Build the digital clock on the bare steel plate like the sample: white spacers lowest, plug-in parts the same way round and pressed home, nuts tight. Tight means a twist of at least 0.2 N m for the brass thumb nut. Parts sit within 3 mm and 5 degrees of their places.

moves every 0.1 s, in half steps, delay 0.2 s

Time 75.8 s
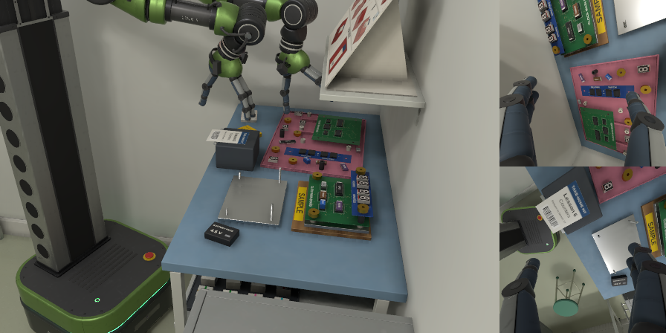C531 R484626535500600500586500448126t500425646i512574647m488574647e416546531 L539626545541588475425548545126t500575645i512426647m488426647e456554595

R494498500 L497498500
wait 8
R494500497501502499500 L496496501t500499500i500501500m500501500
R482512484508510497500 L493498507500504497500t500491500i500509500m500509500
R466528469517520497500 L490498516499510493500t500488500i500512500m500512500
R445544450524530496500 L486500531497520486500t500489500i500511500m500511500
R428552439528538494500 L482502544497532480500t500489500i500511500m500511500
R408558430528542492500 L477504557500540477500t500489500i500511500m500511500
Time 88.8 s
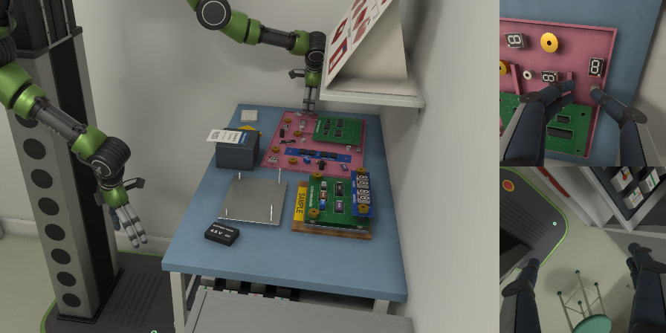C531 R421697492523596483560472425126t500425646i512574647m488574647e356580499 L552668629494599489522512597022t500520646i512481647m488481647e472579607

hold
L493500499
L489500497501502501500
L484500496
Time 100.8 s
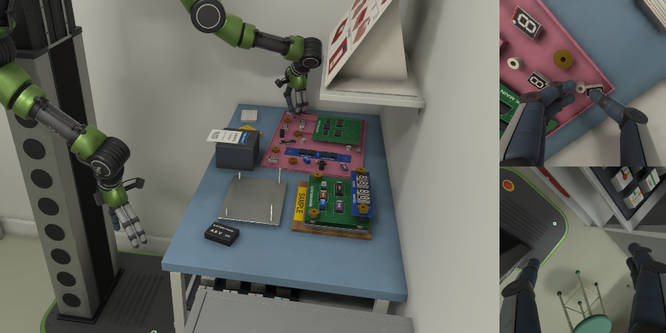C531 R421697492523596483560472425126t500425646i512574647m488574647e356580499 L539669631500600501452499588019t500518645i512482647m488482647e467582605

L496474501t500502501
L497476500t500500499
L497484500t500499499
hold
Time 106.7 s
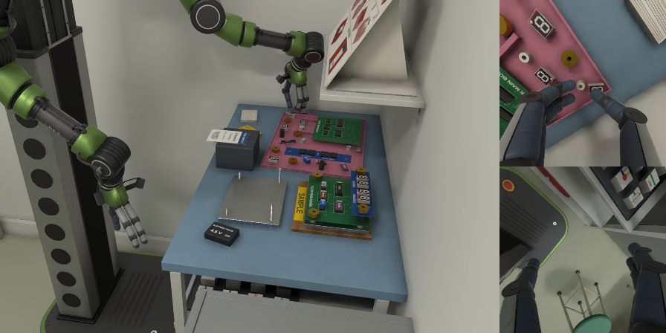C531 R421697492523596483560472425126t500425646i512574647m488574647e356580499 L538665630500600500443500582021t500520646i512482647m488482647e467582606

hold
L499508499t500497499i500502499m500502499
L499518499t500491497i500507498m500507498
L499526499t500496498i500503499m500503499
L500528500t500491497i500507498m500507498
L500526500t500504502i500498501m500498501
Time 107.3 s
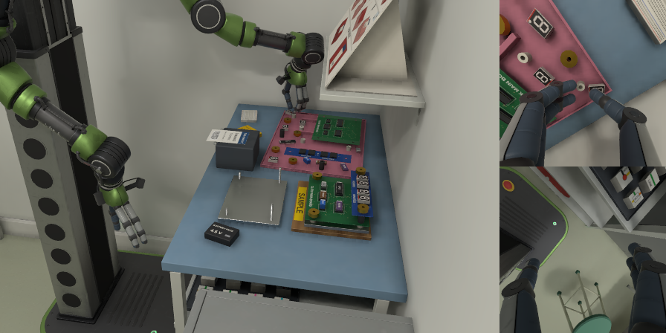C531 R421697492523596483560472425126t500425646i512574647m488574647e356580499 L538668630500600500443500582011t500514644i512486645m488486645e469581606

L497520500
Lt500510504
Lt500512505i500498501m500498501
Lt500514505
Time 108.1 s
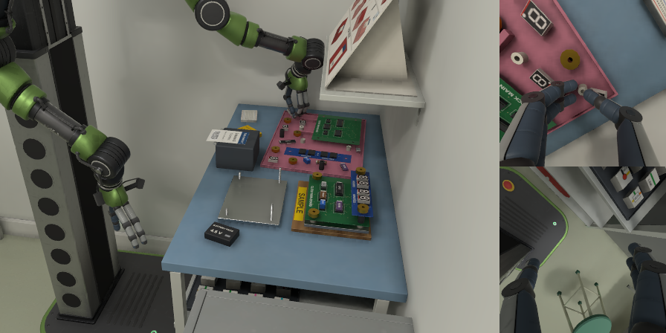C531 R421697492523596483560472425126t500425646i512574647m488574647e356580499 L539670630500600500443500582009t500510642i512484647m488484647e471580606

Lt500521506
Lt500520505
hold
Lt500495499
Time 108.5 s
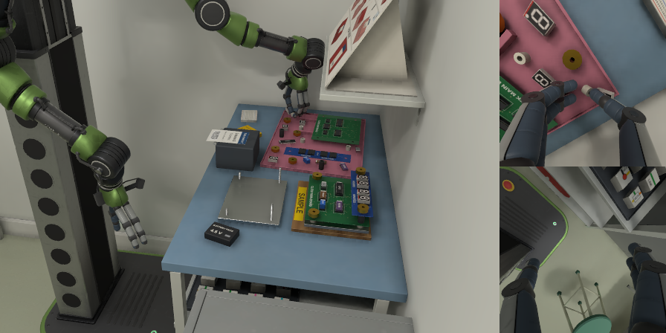C531 R421697492523596483560472425126t500425646i512574647m488574647e356580499 L539670630500600500443500582026t500527648i512484647m488484647e471580606

Lt500491498
Lt500489498
Lt500492498
L497500500t500497499i500498500m500498500
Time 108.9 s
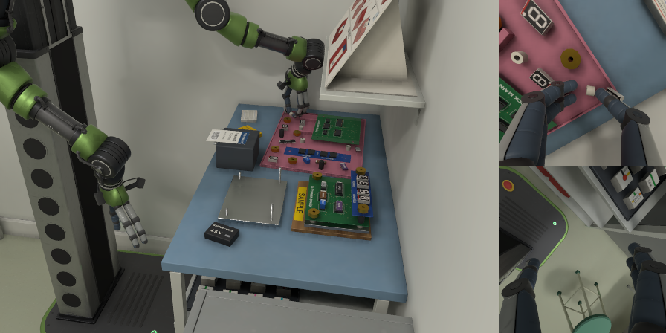C531 R421696492523596483560472425126t500425646i512574647m488574647e356580499 L539670630500600500443500582023t500524647i512484647m488484647e471580606

L494506503
L492508503500498500500
hold
hold
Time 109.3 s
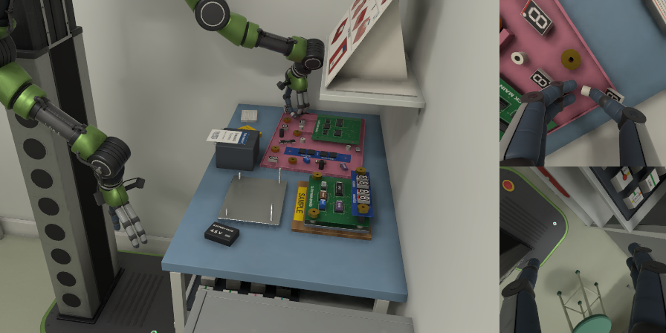C531 R421697492523596483560472425126t500425646i512574647m488574647e356580499 L539671630500600500443500582020t500519646i512482647m488482647e471580606

L497498500
L497494500
L497490500
L499484499
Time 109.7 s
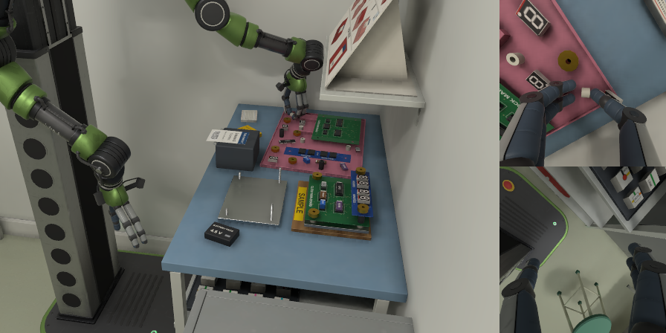C531 R421697492523596483560472425126t500425646i512574647m488574647e356580499 L539672630500600500442500582020t500519646i512482647m488482647e471580606

L499478499
L499474499
L497472500
L497474500
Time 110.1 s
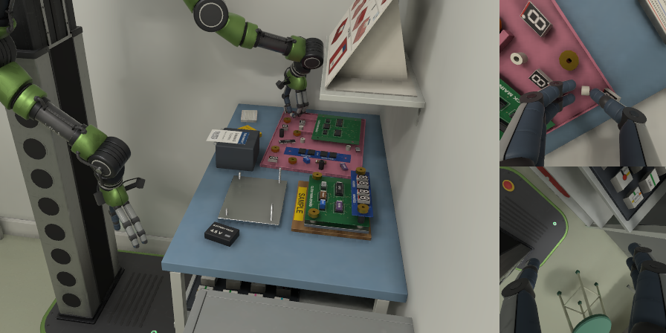C531 R421697492523596483560472425126t500425646i512574647m488574647e356580499 L539669630500600500442500582020t500519646i512482647m488482647e469581606

hold
hold
hold
hold
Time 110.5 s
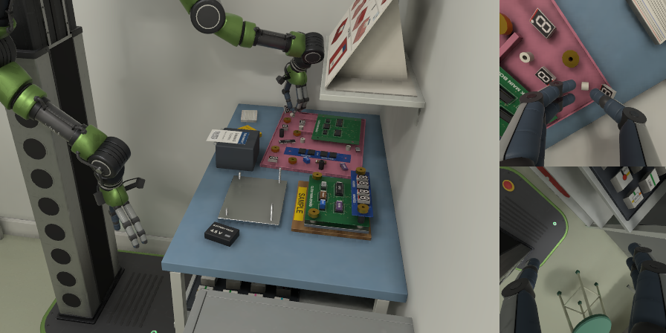C531 R421697492523596483560472425126t500425646i512574647m488574647e356580499 L539665630500600500442500582020t500519646i512482647m488482647e467582606

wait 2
L503496494494498497500
L506494489489496491500
L510496484484494487500
L511500483484494487500
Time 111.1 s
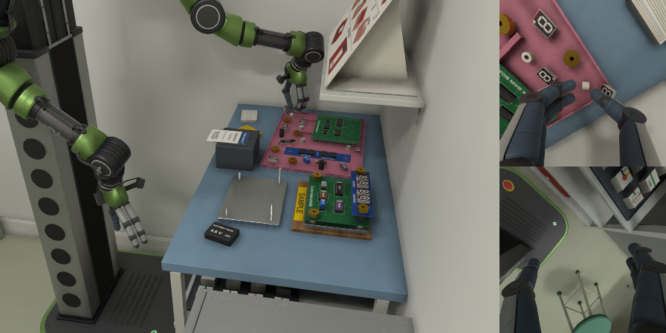C531 R421697492523596483560472425126t500425646i512574647m488574647e356580499 L539665630502600498442503581020t500519646i512482647m488482647e467582606

L507506487489494491500
L504508493
L500510497
L499508499
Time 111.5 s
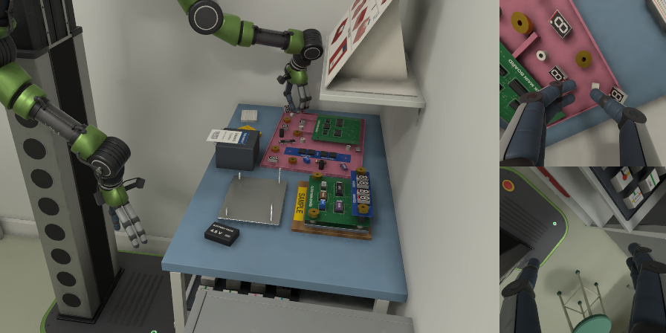C531 R421697492523596483560472425126t500425646i512574647m488574647e356580499 L541666627507599491439512579021t500519646i512482647m488482647e466583606

L499506499
hold
hold
hold
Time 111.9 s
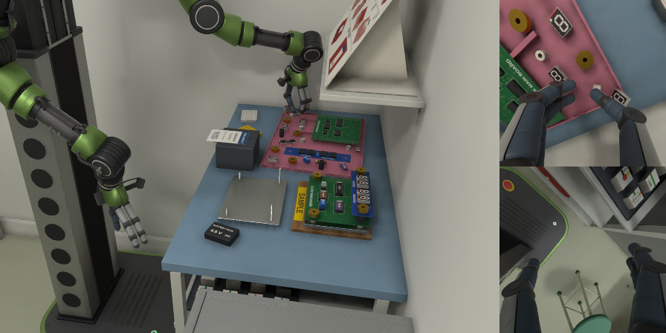C531 R421697492523596483560472425126t500425646i512574647m488574647e356580499 L541667627507599491439512578021t500519646i512482647m488482647e467582606

hold
L497500500
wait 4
L497500500497500500500
hold
hold
hold
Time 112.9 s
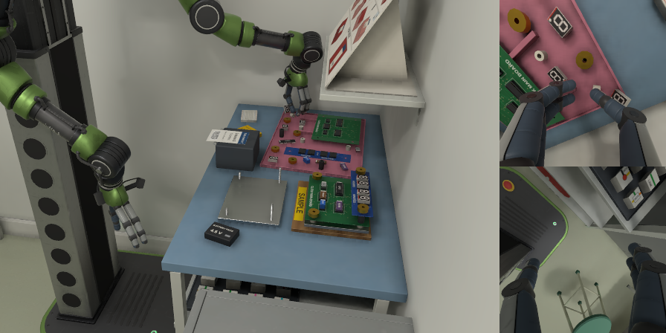C531 R421697492523596483560472425126t500425646i512574647m488574647e356580499 L541668627507599490439513578021t500519646i512482647m488482647e467582607

L500498497503500500500
L501500496t500500499
L501500493
L503500492
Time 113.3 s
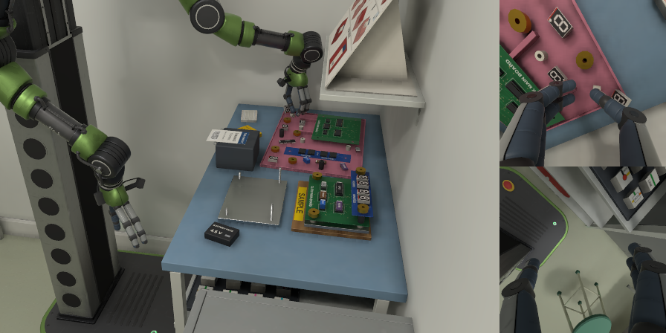C531 R421697492523596483560472425126t500425646i512574647m488574647e356580499 L541668627507599490439512578020t500519646i512482647m488482647e467582607

L503498492
L506498492
L506498492
L506498492
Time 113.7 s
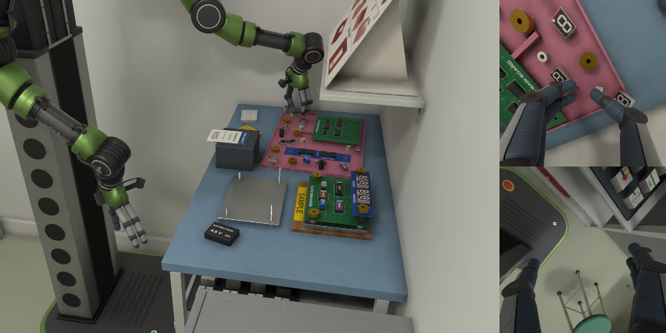C531 R421697492523596483560472425126t500425646i512574647m488574647e356580499 L542668626507599491439512578020t500519645i512482647m488482647e468582606

L506498492
L503498492
L503498492
L504496490
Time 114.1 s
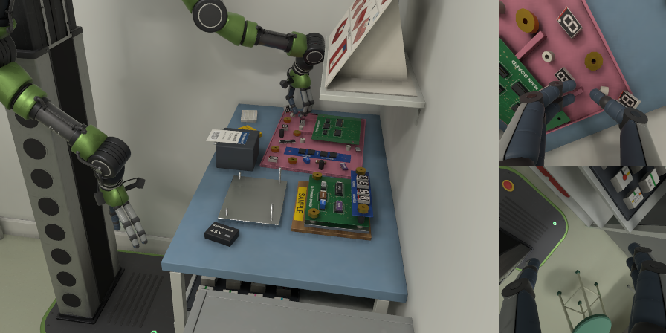C531 R421697492523596483560472425126t500425646i512574647m488574647e356580499 L543668624507599491439512578020t500519645i512482647m488482647e469581606

L506492492
L506488492
L504484493
L503480494
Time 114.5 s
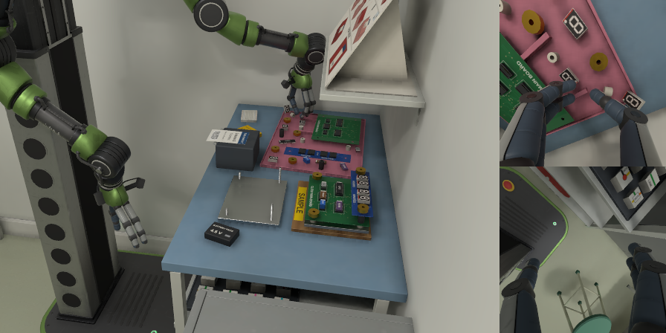C531 R421697492523596483560472425126t500425646i512574647m488574647e356580499 L544667623507599491439512578020t500519645i512482647m488482647e470580605

L500484497
L497490497
hold
hold
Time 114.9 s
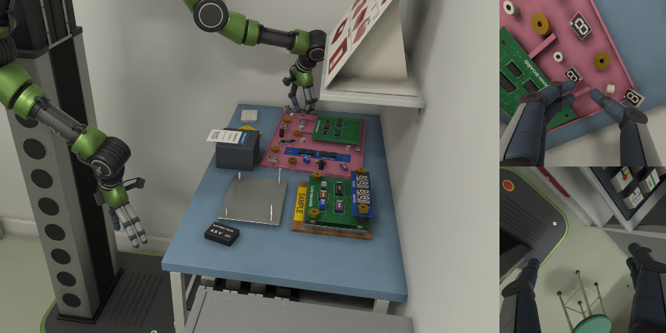C531 R421697492523596483560472425126t500425646i512574647m488574647e356580499 L545664622507599491439512578020t500519645i512482647m488482647e470581605

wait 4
L490500513
L483502523
L477504528
L482506524499500499500
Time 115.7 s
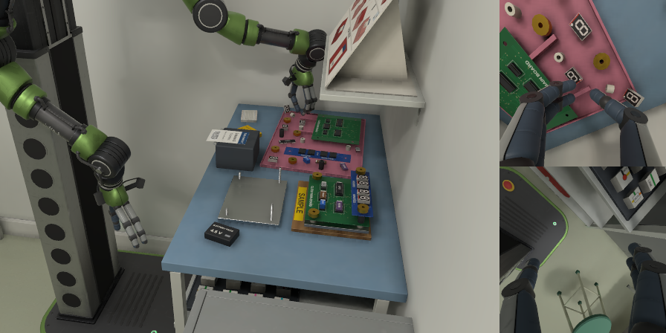C531 R421697492523596483560472425126t500425646i512574647m488574647e356580499 L544665623507599491439512579020t500519645i512482647m488482647e468581605

L487510516
L491512508
L496512501
L497508500
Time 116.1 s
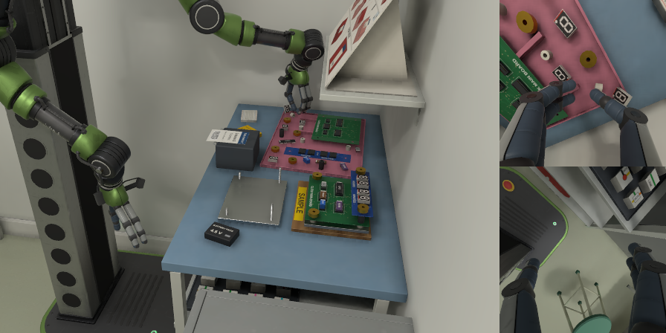C531 R421697492523596483560472425126t500425646i512574647m488574647e356580499 L541666627508599490439513578020t500519645i512482647m488482647e466582606

L499504499
L499502499
L500500497
L503500494
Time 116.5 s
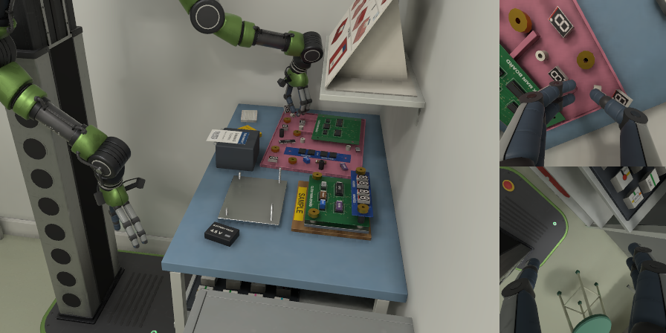C531 R421697492523596483560472425126t500425646i512574647m488574647e356580499 L541668627508599490439513578020t500519645i512482647m488482647e467582607

L503500492t500500501
L504500490t500501501
hold
hold
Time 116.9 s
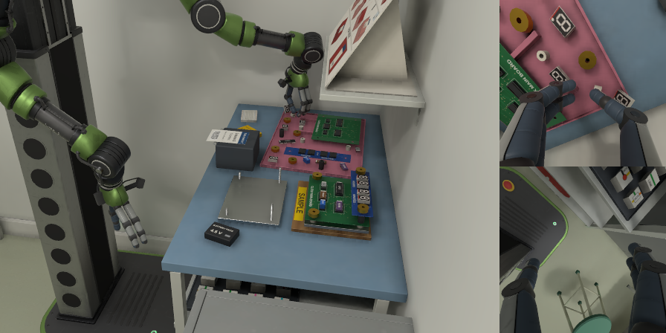C531 R421697492523596483560472425126t500425646i512574647m488574647e356580499 L542668626508599490439513578019t500518645i512482647m488482647e468582606

hold
Lt500502501
hold
hold
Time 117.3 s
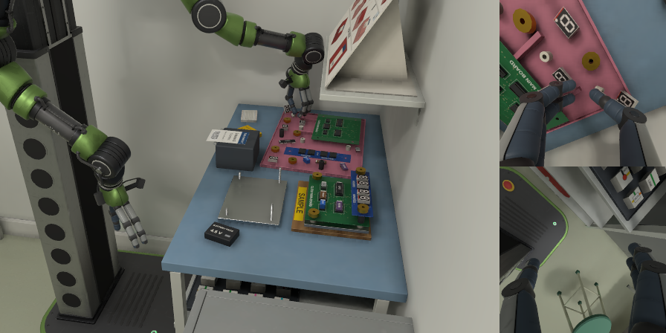C531 R421697492523596483560472425126t500425646i512574647m488574647e356580499 L542668625508599490439513578020t500519645i512482647m488482647e468581606

Lt500502501
hold
Lt500503501
Lt500503500
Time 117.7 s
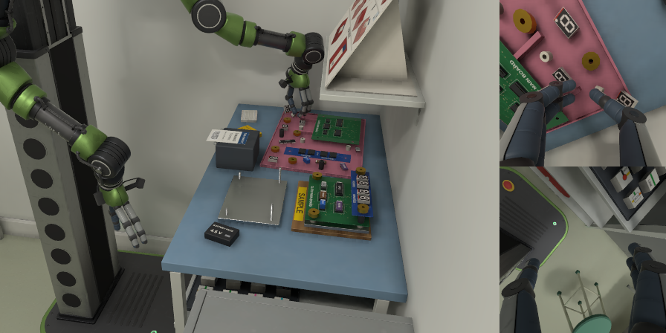C531 R421697492523596483560472425126t500425646i512574647m488574647e356580499 L542668625508599490439513578020t500519646i512482647m488482647e468581606

hold
Lt500503500
hold
hold
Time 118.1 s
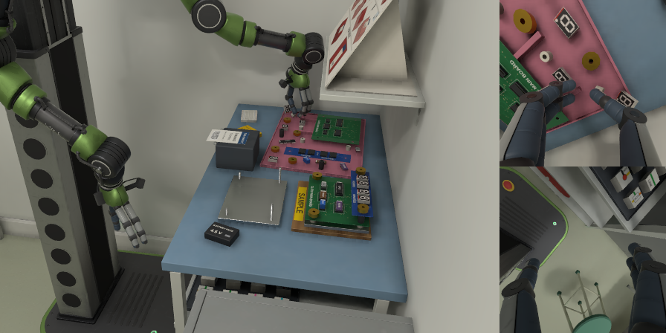C531 R421697492523596483560472425126t500425646i512574647m488574647e356580499 L542668625508599490439513578021t500520645i512482647m488482647e468581606

hold
hold
L500500497t500502501
L503500494
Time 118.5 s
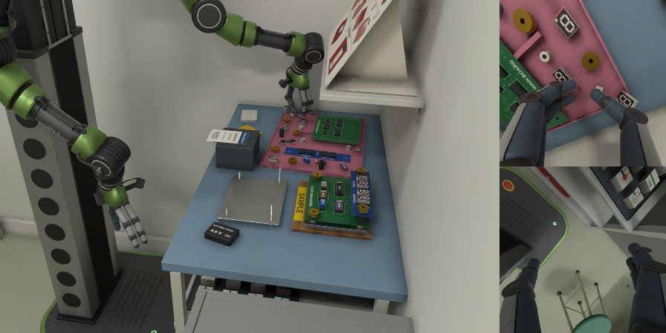C531 R421697492523596483560472425126t500425646i512574647m488574647e356580499 L542668625508599490439513578021t500520645i512482647m488482647e468581606

L504500493
L504500493
L503500494t500500501
L503498494t500499500
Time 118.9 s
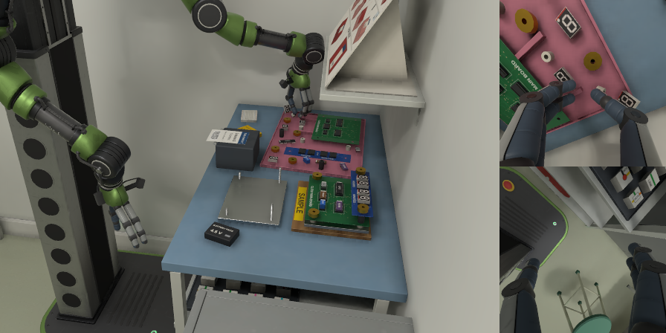C531 R421697492523596483560472425126t500425646i512574647m488574647e356580499 L543668625508599490439513578022t500521646i512482647m488482647e469581606

L503498494t500498499
L503498494
L503498494
L503496494
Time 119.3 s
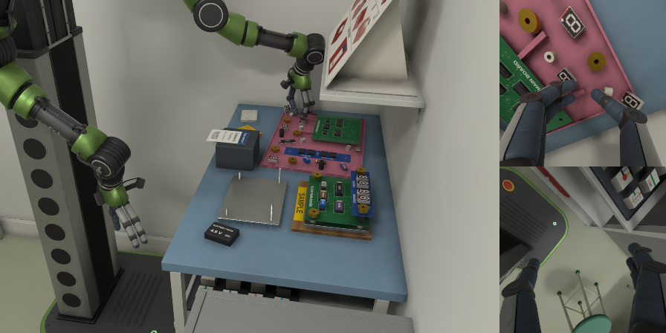C531 R421697492523596483560472425126t500425646i512574647m488574647e356580499 L544668624508599490439513578021t500520645i512482647m488482647e470580606

L504494493
L503490494
L503482494
L500476494
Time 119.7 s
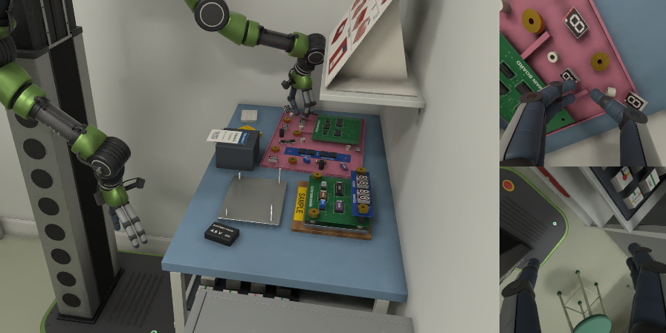C531 R421697492523596483560472425126t500425646i512574647m488574647e356580499 L545668623508599490439513578021t500519645i512482647m488482647e471580605

L499478496
hold
hold
hold
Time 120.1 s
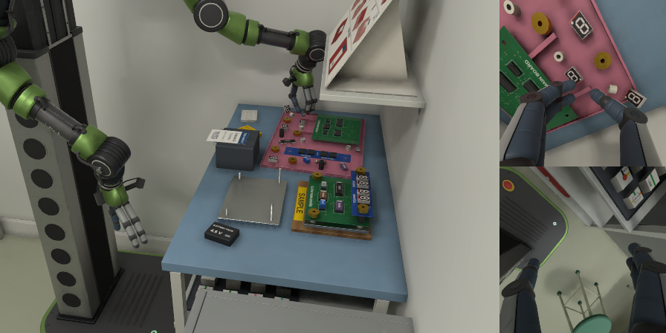C531 R421697492523596483560472425126t500425646i512574647m488574647e356580499 L545664622508599490439513578021t500519645i512482647m488482647e469581605

hold
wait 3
L494496506513498501500i500501500m500501500
L490494513524496501500t500489496i500509497m500509497
L483492523535494501500t500497500i500504500m500504500
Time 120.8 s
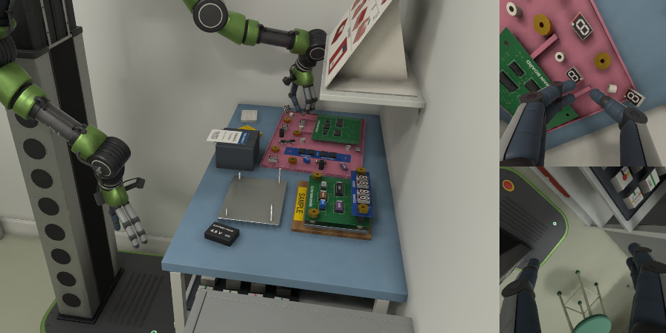C531 R421697492523596483560472425126t500425646i512574647m488574647e356580499 L545664623507600493439510579020t500519645i512482647m488482647e469581605

L480492531541494502500t500491497i500508498m500508498
L476494535545494503500t500479489i500518492m500518492
L476498538547494504500t500498500i500502500m500502500
L477502537545492503500t500508505i500493503m500493503
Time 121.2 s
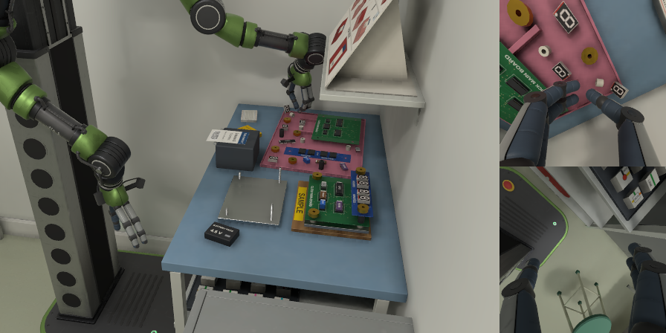C531 R421697492523596483560472425126t500425646i512574647m488574647e356580499 L541663628506598517436490576000t500503639i512495642m488495642e468582602

L480506534541494502500
L484510524528496500500
L487514513
Lt500501500
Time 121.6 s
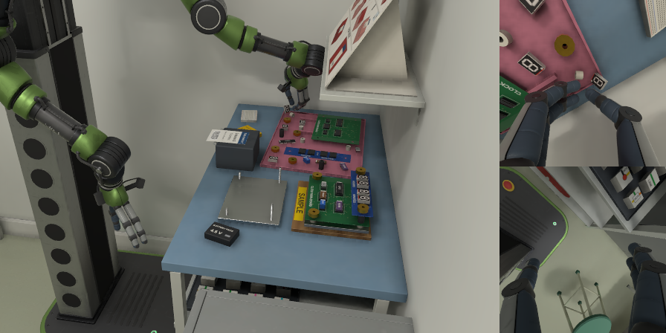C531 R421697492523596483560472425126t500425646i512574647m488574647e356580499 L539664634504593537434474571010t500514646i512487646m488487646e470581600

hold
L499500501
hold
hold
hold
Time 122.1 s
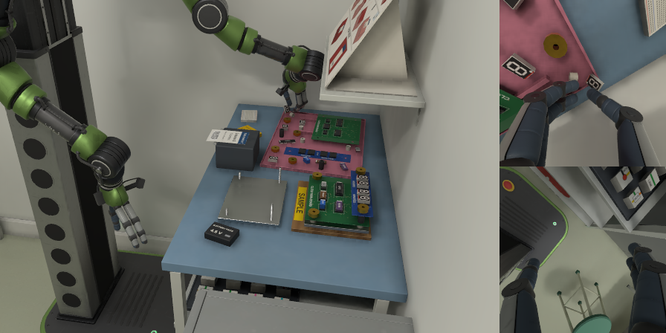C531 R421697492523596483560472425126t500425646i512574647m488574647e356580499 L538666635503592539434473570012t500515646i512486647m488486647e470580600

L497502500500498500500
L497504500
L497504500
hold
hold
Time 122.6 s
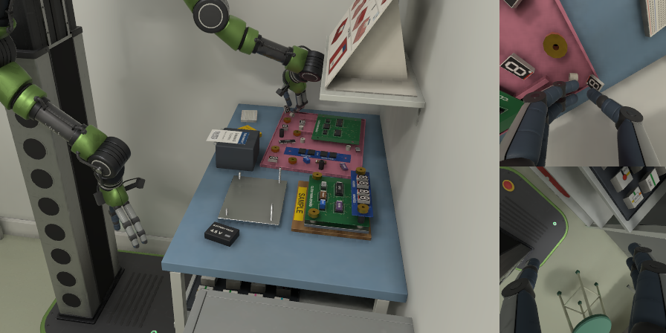C531 R421697492523596483560472425126t500425646i512574647m488574647e356580499 L538666635503592539433473569012t500515646i512486647m488486647e471580600

hold
L499500499
L499500499497500500500
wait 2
L497500500
hold
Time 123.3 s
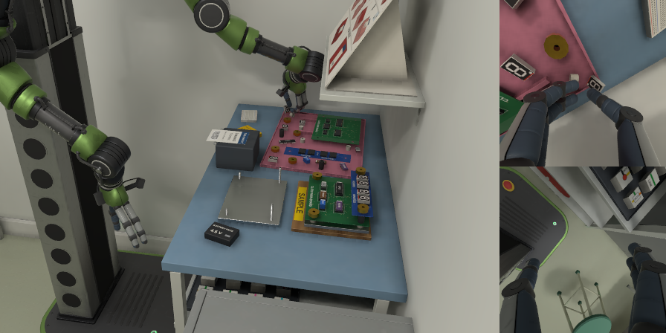C531 R421697492523596483560472425126t500425646i512574647m488574647e356580499 L538667634503593537433474570012t500515646i512486647m488486647e471580600

hold
hold
L497498500501500499500
hold
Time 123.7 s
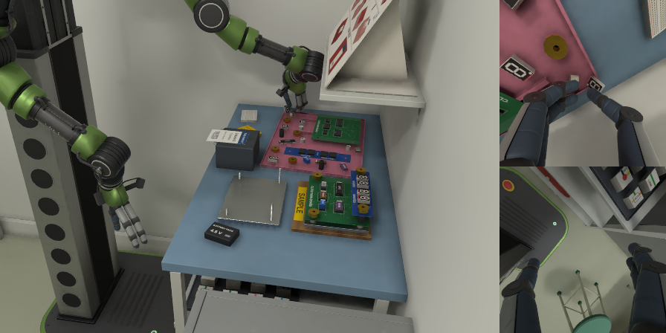C531 R421697492523596483560472425126t500425646i512574647m488574647e356580499 L538667634503593537433474570012t500515646i512486647m488486647e471580600

L497500500501502499500
hold
hold
hold
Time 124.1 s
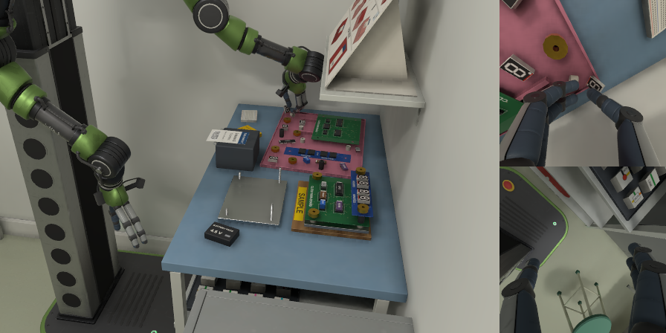C531 R421697492523596483560472425126t500425646i512574647m488574647e356580499 L538667634504592538434474570012t500515646i512486646m488486647e471580600

L499500499
L500500497501498501500
L503500494
L504498493
